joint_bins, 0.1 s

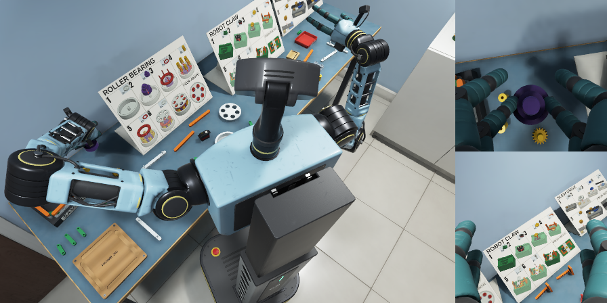R joints 9 33 55 140 -121 82 -67, 422 -446 446, 99 -5 -10, -8 -92 -39, 112, tips 19 -66 131, 19 66 131, -19 66 131, -19 -66 131. L joints -25 123 -1 110 73 -31 155, 530 433 161, 55 14 -82, 25 -97 0, 48, tips 19 32 131, 19 -32 131, -19 -22 134, -19 22 134. Torso joints 697. Base. Camera -254 242 1030, 49 -23 -84, -43 -90 0

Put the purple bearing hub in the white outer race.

128 128 128 128 128 128 128 255 128 128 128 128 128 128 128 128 128 128 128 128 130 125 127 129 126 127 128 110 128 128 128 128 128 128 128 128 128 128 128 128 128 128 128 128
